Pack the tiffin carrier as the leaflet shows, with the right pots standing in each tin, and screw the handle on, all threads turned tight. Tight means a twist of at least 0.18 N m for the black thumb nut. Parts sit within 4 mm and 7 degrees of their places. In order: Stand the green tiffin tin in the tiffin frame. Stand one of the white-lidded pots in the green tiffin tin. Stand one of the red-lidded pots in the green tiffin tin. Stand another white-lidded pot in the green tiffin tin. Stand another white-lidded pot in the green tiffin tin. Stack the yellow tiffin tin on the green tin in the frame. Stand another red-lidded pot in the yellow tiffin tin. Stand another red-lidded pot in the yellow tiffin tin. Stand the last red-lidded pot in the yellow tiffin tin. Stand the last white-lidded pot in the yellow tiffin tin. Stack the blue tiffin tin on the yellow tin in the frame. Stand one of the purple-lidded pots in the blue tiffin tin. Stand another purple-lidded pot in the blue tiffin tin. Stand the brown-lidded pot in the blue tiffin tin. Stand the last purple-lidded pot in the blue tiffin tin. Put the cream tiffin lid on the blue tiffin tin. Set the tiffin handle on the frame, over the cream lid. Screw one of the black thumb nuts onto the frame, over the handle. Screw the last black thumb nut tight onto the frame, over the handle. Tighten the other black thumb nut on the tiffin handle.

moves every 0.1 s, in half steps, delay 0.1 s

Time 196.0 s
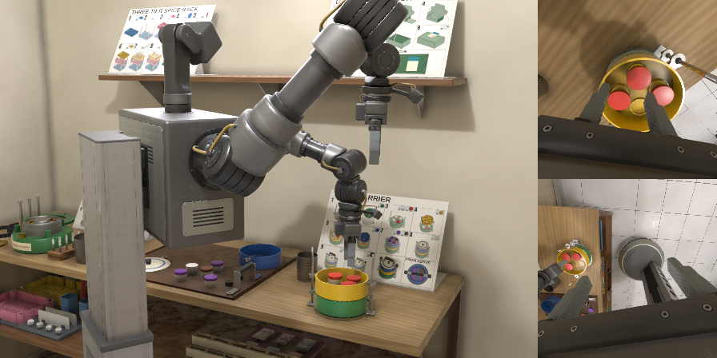C510 R558546584500600500480500402110e543473522 L557638678500600500501500400051e506545698

L421502588499534502500e442478597
L416510578498534500500e434484591
L410514570500534500500e430490585
L404514563500534500500e426492582
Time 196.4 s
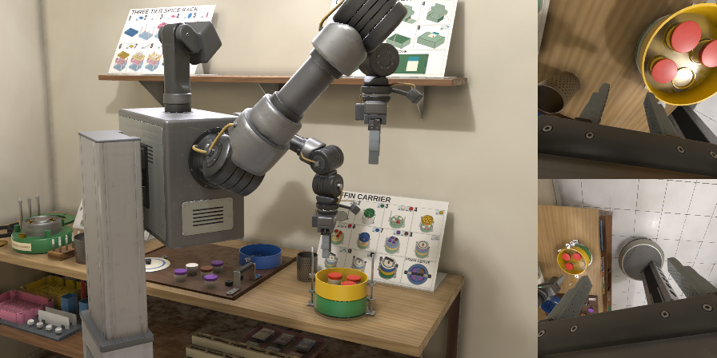C510 R558546584500600500480500402110e543473522 L541638695500600500476500403051e494541717

L401512557500534500500e425488572
L396514553500534502500e424492566
L394512547500534502500
L393512543500534502503
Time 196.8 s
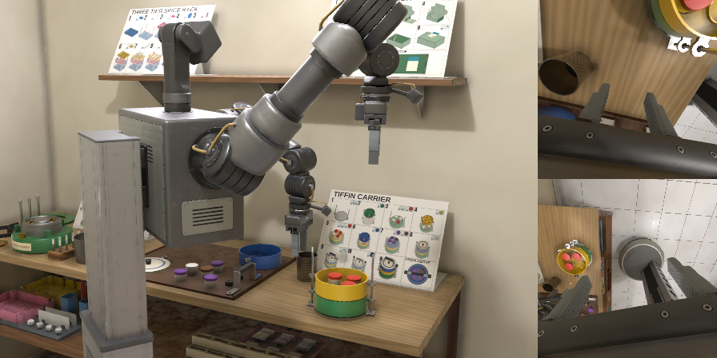C510 R558546584500600500480500402110e543472522 L521641707500600500454500411051e479539732

L394512539500534500500
L392514537498534500500
Re500500502 L392512537498532500500e398516548
L392512539500532502500e391518543
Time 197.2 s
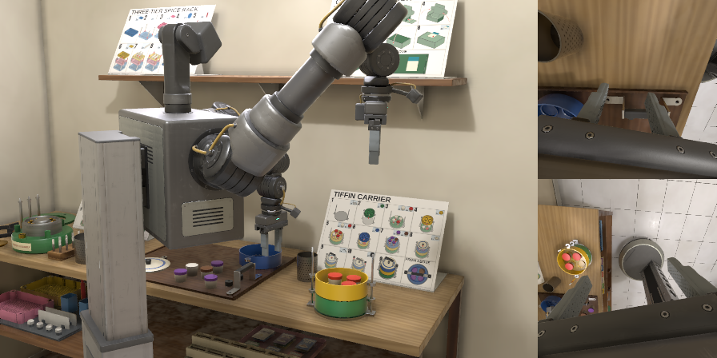C510 R558546584500600500480500402110e543473522 L499643715500600500434500425054e461539744

L390514539500534502500e393516535
Re500500498 L390514538500534500500e384518529
L392512537500534500500e375520521
L390512538500534500500e369516514
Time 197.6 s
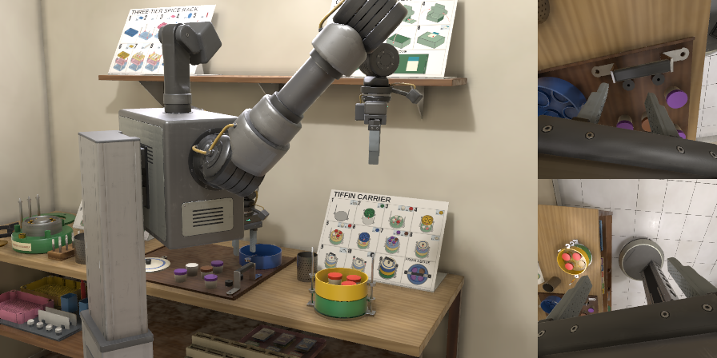C510 R558546584500600500480500402110e543473522 L477646723500600500418500443054e438543751

L392512539500534500500
L392514537500534500500
L394514537500534500500e368518483
L394516537500534502500e375514477
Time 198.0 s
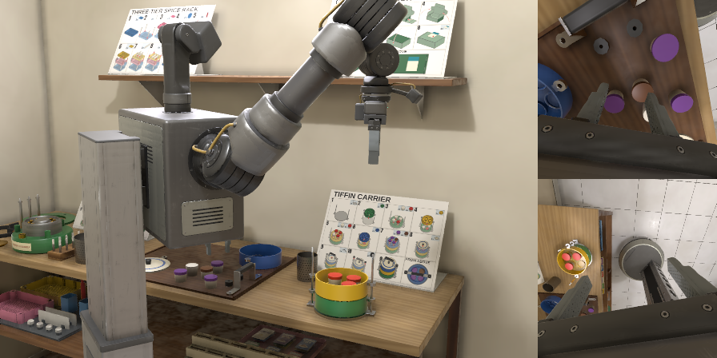C510 R558546584500600500480500402110e543473522 L455649731500600500406500465054e411546752

L396516538500532502500e386506471
L415520531500526500500e413498474
L449526519502516500500
L479522507
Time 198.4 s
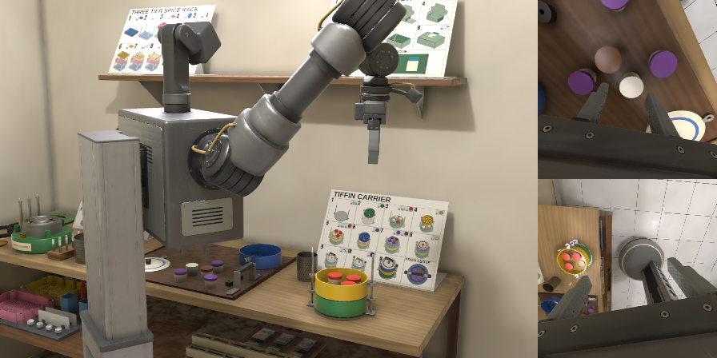C510 R558546584500600500480500402110e543473522 L436653737500600500401500484054e388547747

hold
L500502500
hold
L500500500
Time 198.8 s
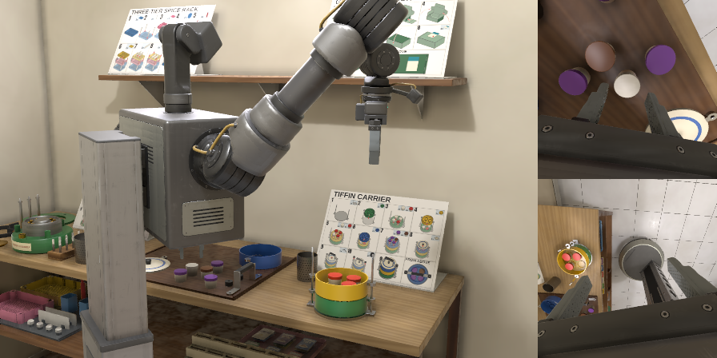C510 R558546584500600500480500402110e543473522 L434655738500600500401500486054e386548747

L500502500
L500510500
L500518500
L500530500
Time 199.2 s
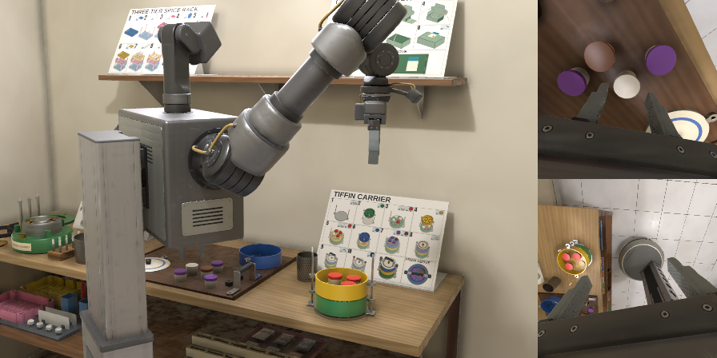C510 R558546584500600500480500402110e543473522 L434656738500600501401500485054e387548747

L500540500
L500536500
L500526500
L502514500
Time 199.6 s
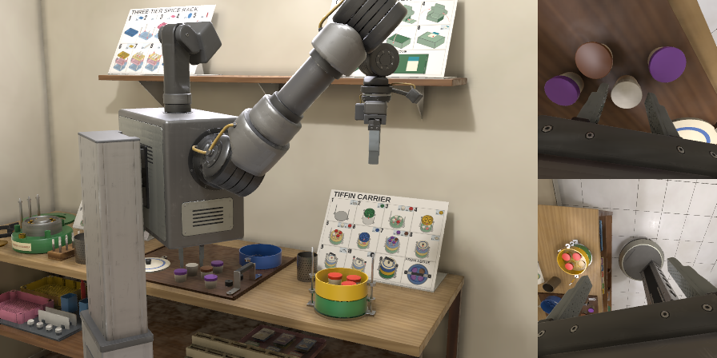C510 R558546584500600500480500402110e543473522 L434663738500600500401500485054e391550748

hold
hold
L498498500498500500460
L500498500498500500460
L500500500500500500460
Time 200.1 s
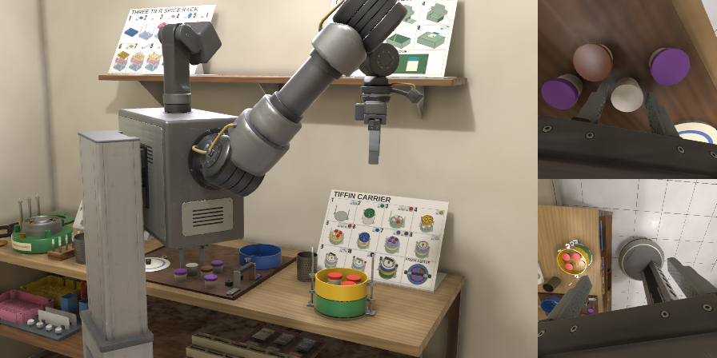C510 R558546584500600500480500402110e543473522 L434664738500600500401500485054e392551748

hold
L500500500500500500460
L500500500500500500490
L500498500500500500490
L500484500500500500490
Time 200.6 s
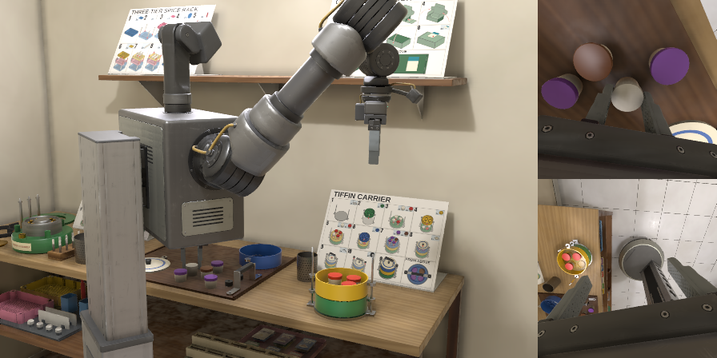C510 R558546584500600500480500402110e543473522 L434664738500600500401500485041e392551748

L500464500
L503434497500502500500
L510412489500506500500
L528410472500518500500
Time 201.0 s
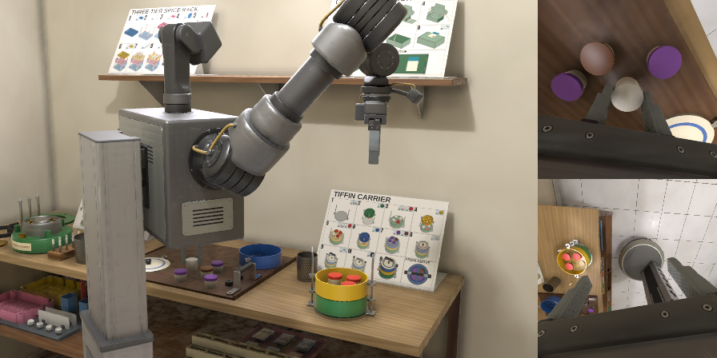C510 R558546584500600500480500402110e543473522 L435657738500600500401500486041e388549747

L550426453500528500500
L571448439500534502500
L582466430500536502500
L587474425498538500500
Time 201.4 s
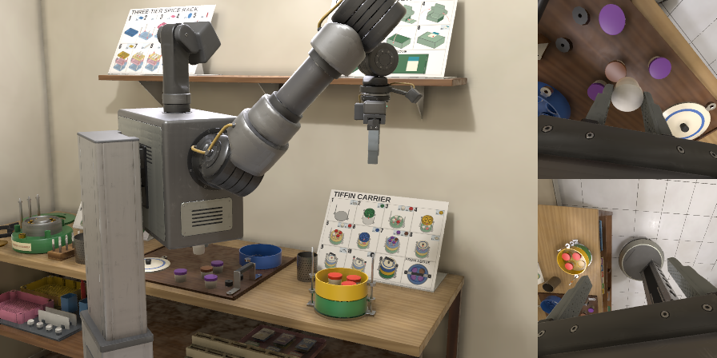C510 R558546584500600500480500402110e543473522 L443642730500600500400500502041e392546749

L584476424498536500500
L582476424500534500500
L582476424500536500500e656478497
L584476424500536500500e659470483
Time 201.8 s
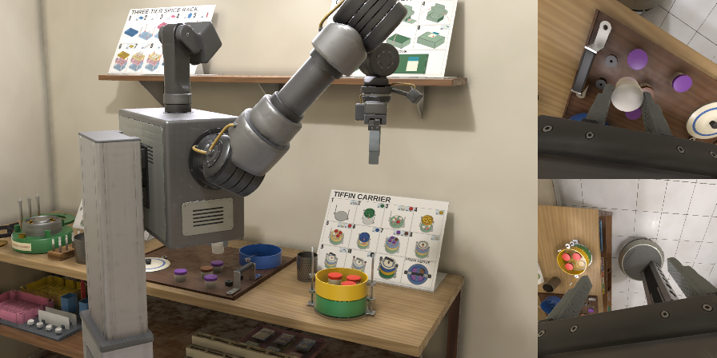C510 R558546584500600500480500402110e543473522 L461637715500600500404500528041e420546753

L584476424500536500500e655458470
L582476424498534500500e642456459
L583476426498536500500e633462447
L583476426500536500500e619470446
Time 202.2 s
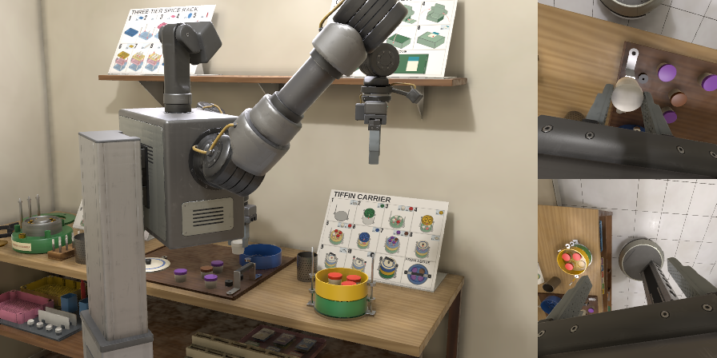C510 R558546584500600500480500402110e543473522 L478632699500600500414500551041e452538747

L583476426500536500500e610478438
L583476428500534500500e596480437
L588476429498536499500e586478431
L591476434500536498500
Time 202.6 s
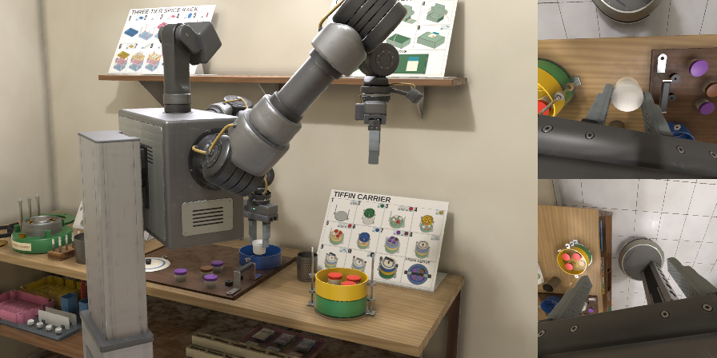C510 R558546584500600500480500402110e543473522 L495627684499600501430499571041e475533735

L594474440500536500500
L596476447500534500500
L600476455500534498500
L604476464500534498500
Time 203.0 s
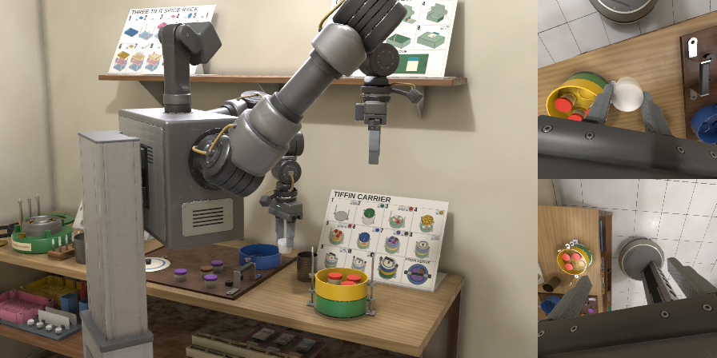C510 R558546584500600500480500402110e543473522 L514622672499600500450499586041e490528721

L607480474500536498500
L603498483500536500500
L592524490500534498500
L561564495500522498500e530538462
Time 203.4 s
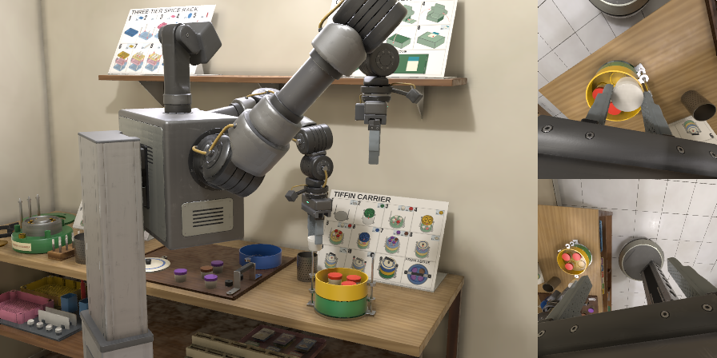C510 R558546584500600500480500402110e543473522 L535619666499600500473500596041e499526708

L527596502500510498500
L507612502
L500610502e510586491
L497586503e505570495
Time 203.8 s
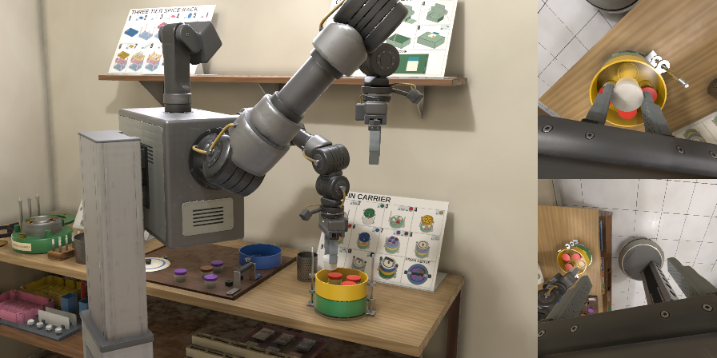C510 R558546584500600500480500402110e543473522 L544636665499600500484500599041e504538701

L496562501
L498538500
L498526500
L498514500
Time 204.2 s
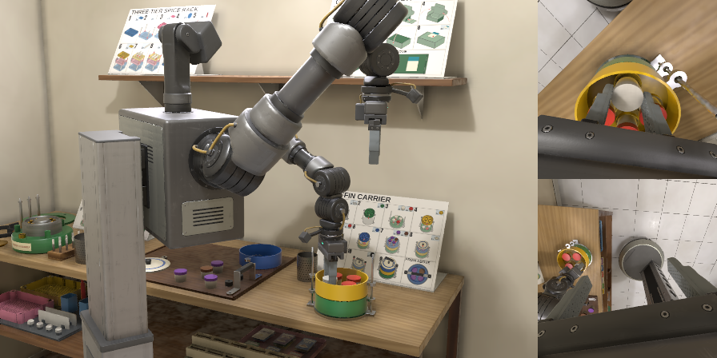C510 R558546584500600500480500402110e543473522 L544650665500600500483500599041e505548700

hold
hold
hold
L500500500500500500510
hold
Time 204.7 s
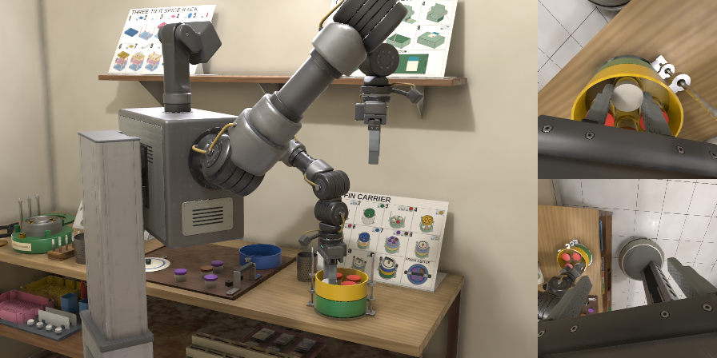C510 R558546584500600500480500402110e543473522 L543651665500600500483500599041e505550700

hold
hold
L500490500
L500474500
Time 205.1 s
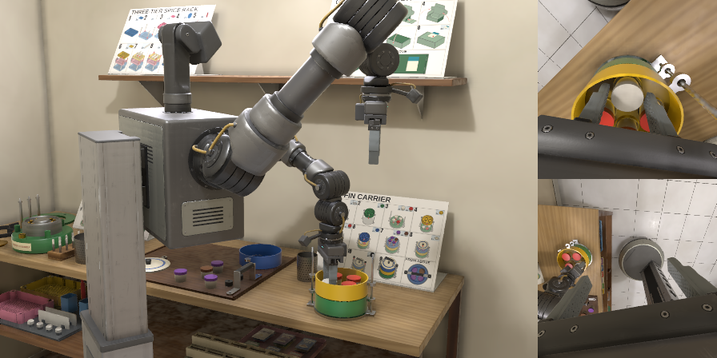C510 R558546584500600500480500402110e543473522 L543651665500600500483500599051e505550700

L501452512
L501430531500500500497
L503432561500498500500
L504460590
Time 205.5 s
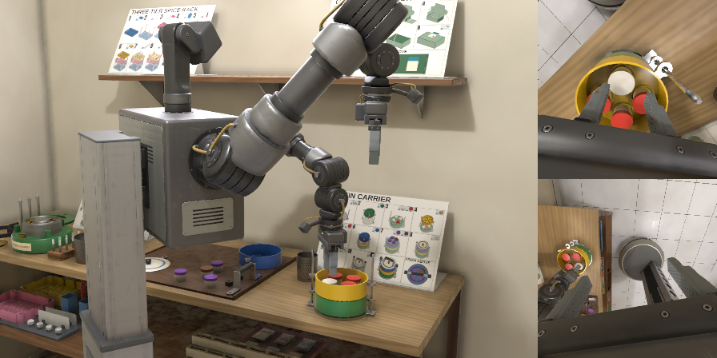C510 R558546584500600500480500402110e543473522 L544642668500600500483500599051e504543703

L499490612500496502496
L490504618
L479510614500496500500
L468510611
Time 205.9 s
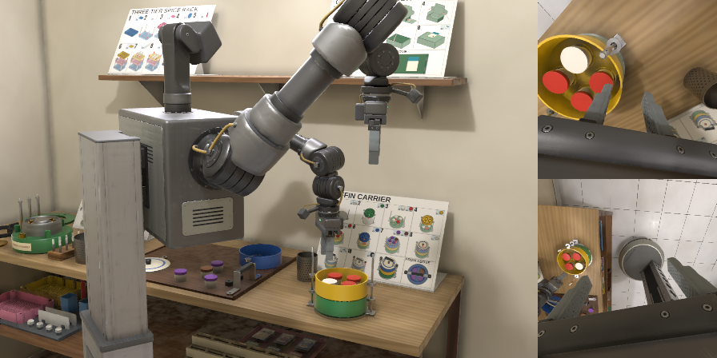C510 R558546584500600500480500402110e543473522 L543638691500600500481500598044e497539714

L457510610500496500495
L450510605e441494562
L445510602500498500500e438492559
L441510603500498500500
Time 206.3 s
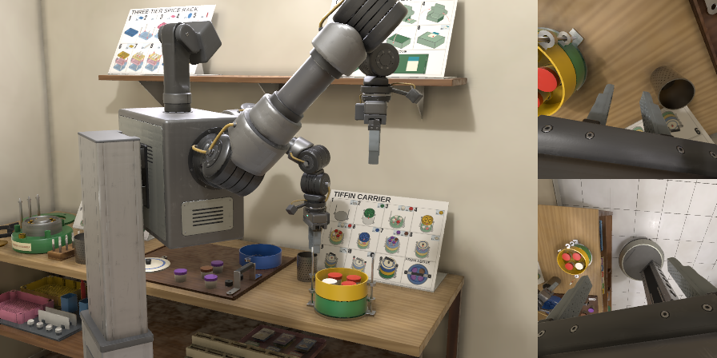C510 R558546584500600500480500402110e543472522 L534640713500600500479500598039e485539727

L440510599500496500495
L438510598
L438510598
L436510598500498500500
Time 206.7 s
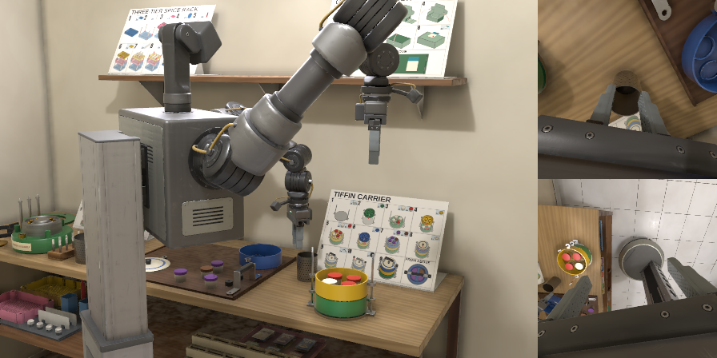C510 R558546584500600500480500402110e543473522 L523642731500600500477500597034e472539737

L436510598500496500495e434514535
L436510598500496500500
L436512598502496500500
L438510598
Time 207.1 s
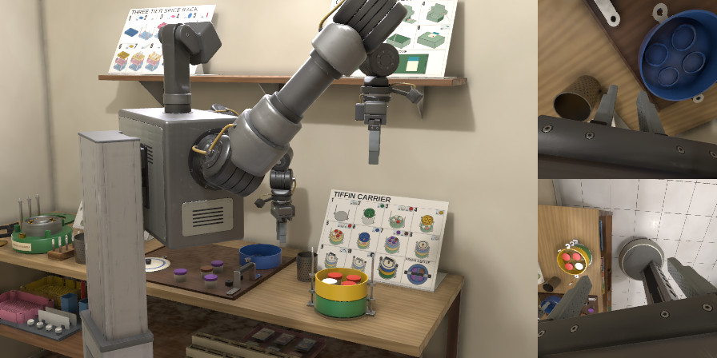C510 R558546584500600500480500402110e543473522 L509644753500600499475501597029e459541745

L436510598500496500495e453522518
L438510598e462524513
L437512596500496500500e469526508
L441514595
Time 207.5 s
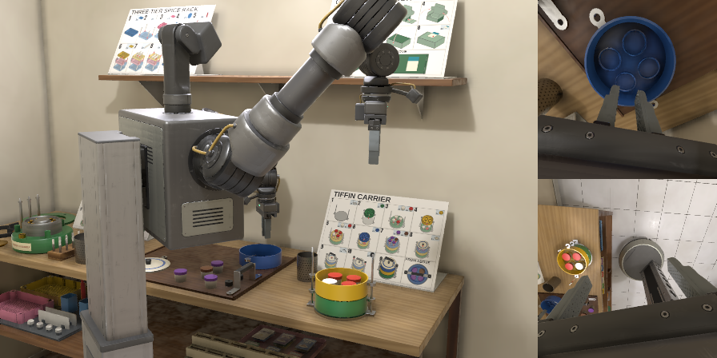C510 R558546584500600500480500402110e543473522 L496647774500600499473501596024e449545748

L451520576
L471524548e505536497
L488522519502500501497e507530496
Le501514496
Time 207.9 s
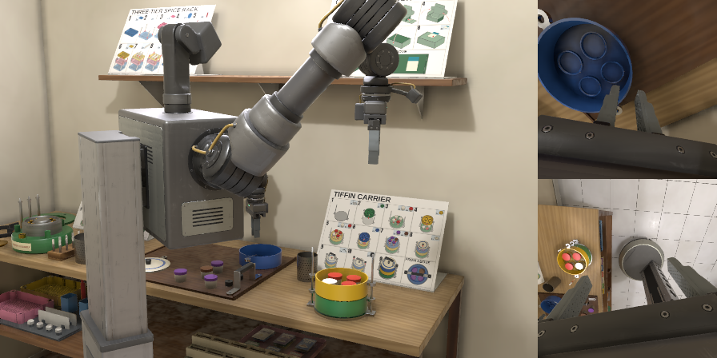C510 R558546584500600500480500402110e543473522 L487651787500600499472501596024e448551748

L500502500
hold
hold
hold
hold
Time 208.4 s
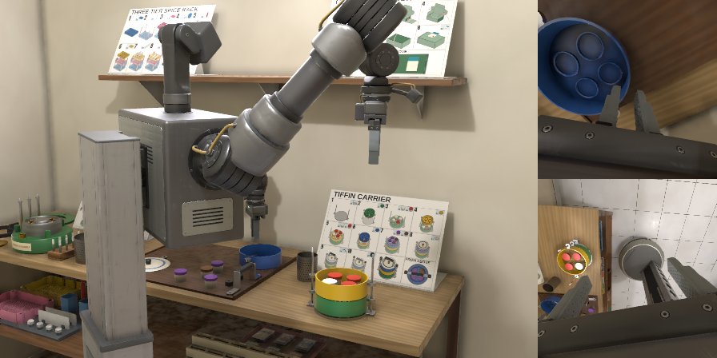C510 R558546584500600500480500402110e543473522 L487652787500600500472500596021e449553748

L500510500
L498522500
L498540500
L500548500500500498500
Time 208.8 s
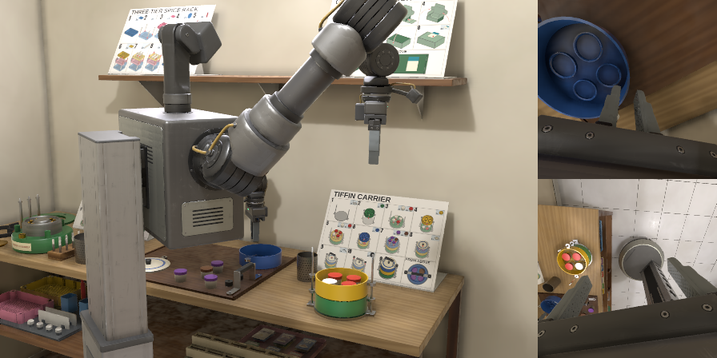C510 R558546584500600500480500402110e543473522 L487654787500600500472500596021e449554748

L500546500
L500532500
L500516498
hold
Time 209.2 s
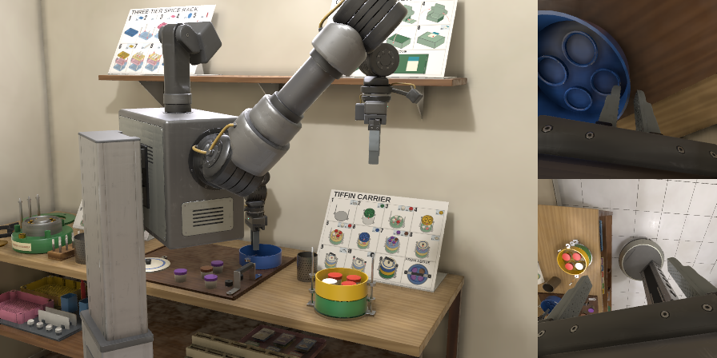C510 R558546584500600500480500402110e543473522 L487663787500600500472500596021e452561746

hold
L500498500500500500479
hold
hold
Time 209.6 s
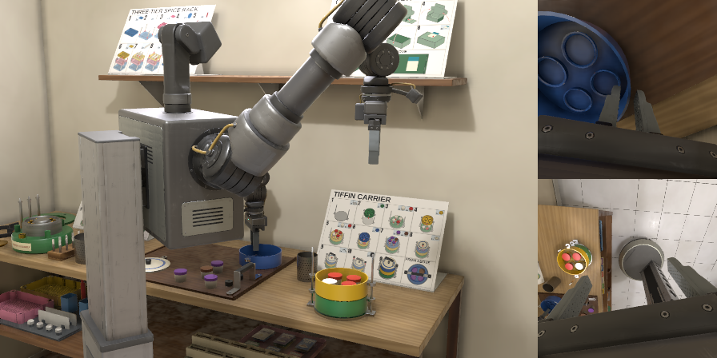C510 R558546584500600500480500402110e543473522 L487663787500600500472500596017e452561745

hold
L500498500
L500484500
L501464498
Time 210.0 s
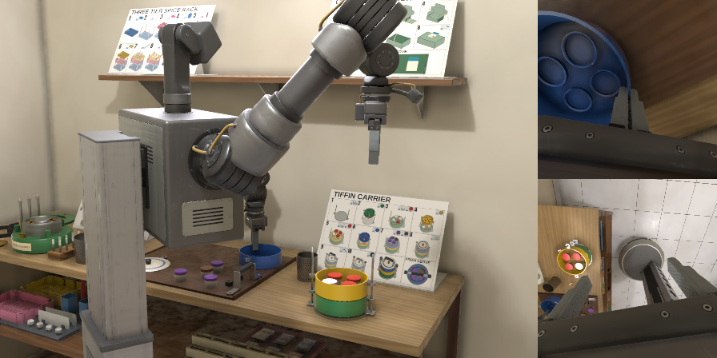C510 R558546584500600500480500402110e543473522 L487663787500600500472500596002e452561745

L510432491500506500500
L519408479498514500500
L537404460498522500500
L552416444498528500500
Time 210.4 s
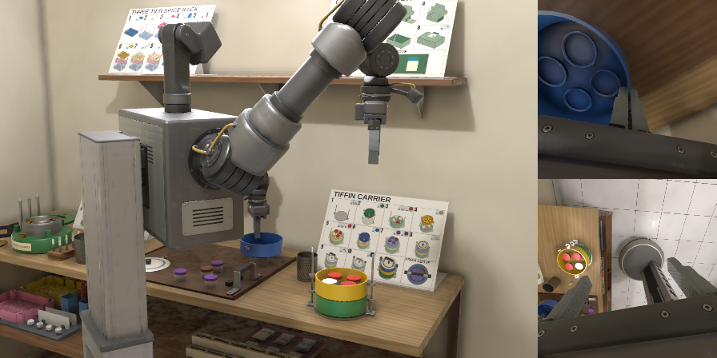C510 R558546584500600500480500402110e543473522 L489651786500600501476499597002e448552748

L567440430500530500500
L576456424498530500500
L579466419498532500500
L581468418498532500500e555472480
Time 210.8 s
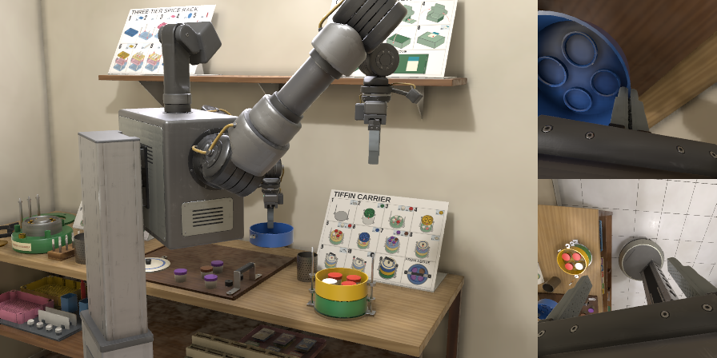C510 R558546584500600500480500402110e543473522 L501638773500600501496499600002e451542748

L579470419498530500500e561474473
L581468418498530500500
L579470419500532500500
L580470416500532498500
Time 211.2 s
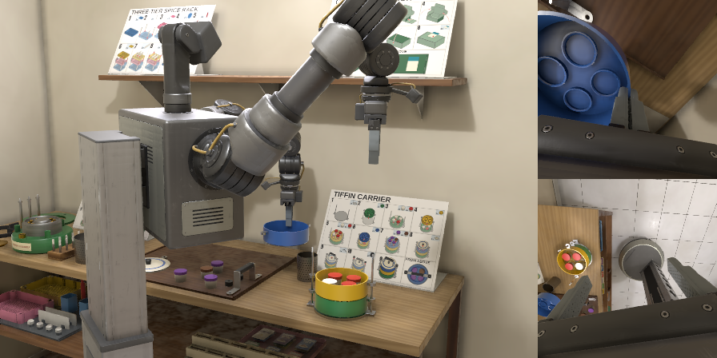C510 R558546584500600500480500402110e543473522 L519631754500600500521500598002e463537742

L577470419498530500500
L577470419498530500500
L577470421498530500500
L579470419498532499500
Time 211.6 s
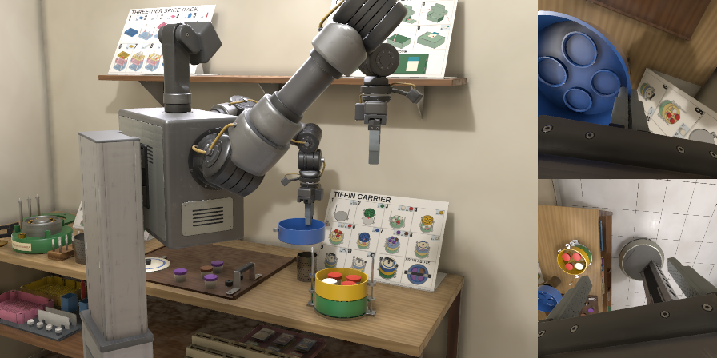C510 R558546584500600500480500402110e543473522 L535625738500600500542500591002e477534734

L578468417500532498500
L576470415500530500500
L572470414500530500500
L567470411500530500500
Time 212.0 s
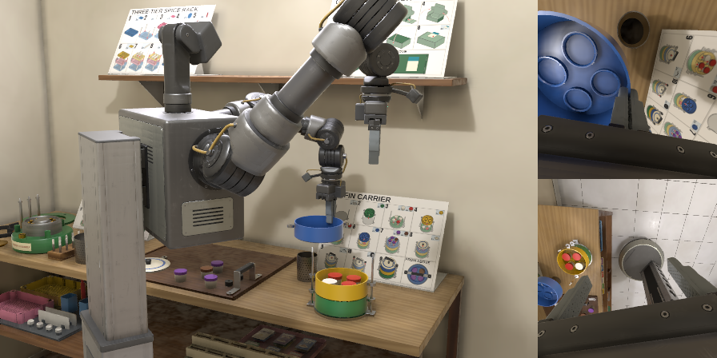C510 R558546584500600500480500402110e543473522 L551619721500600500561500579002e491530720

L562470408500532500500
L557470404500532500500
L547470398500530500500
L538472394500530500500
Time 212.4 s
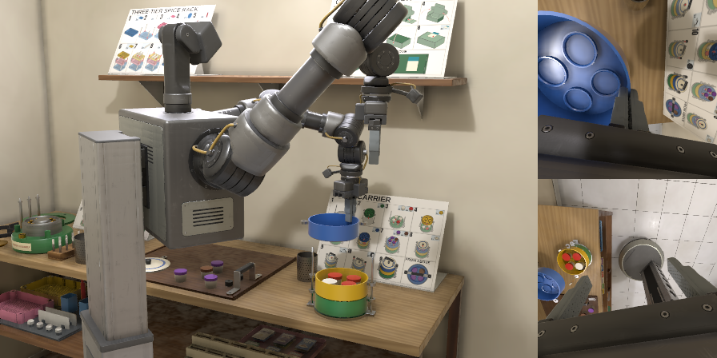C510 R558546584500600500480500402110e543473522 L564613702500600500577500564002e502528703

L529484392498532500500
L522504396498530500500
L511544421500526500500
L506574449500522500500
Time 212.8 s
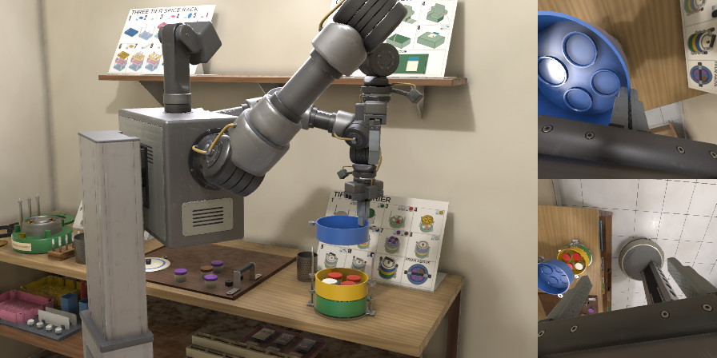C510 R558546584500600500480500402110e543473522 L570612680500600500589500546002e509526688

L501574477498514500500
L501554494
L498526500
hold
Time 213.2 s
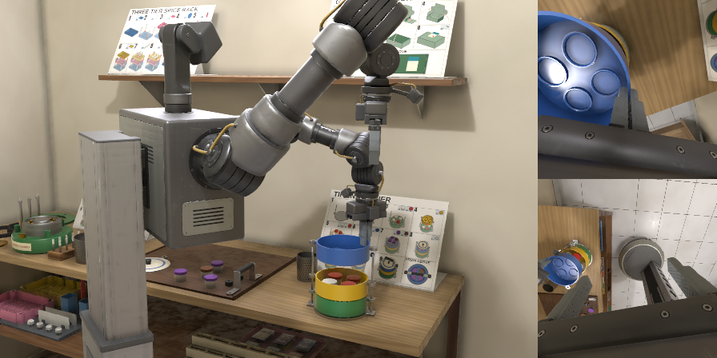C510 R558546584500600500480500402110e543473522 L570626676500600500592500538002e511534684

hold
hold
hold
L500506502
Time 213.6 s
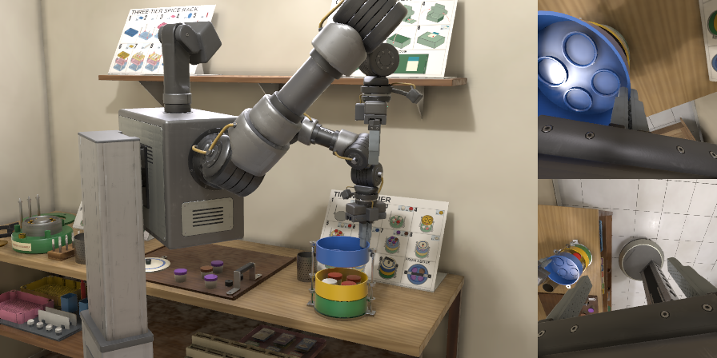C510 R558546584500600500480500402110e543473522 L570626676500600500592500538002e511535684

L499512502
L498516500
L498512500
L498508500500500502500
